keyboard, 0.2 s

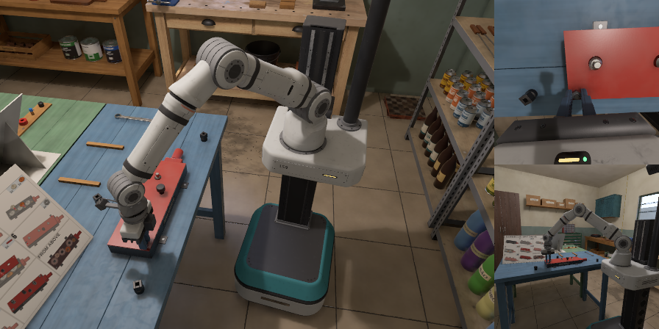R -281 841 575, 0 100 0, 11 0 99, 16. Base. Camera 898, 1 68 73, 100 -1 0

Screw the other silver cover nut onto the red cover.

> e19 x7
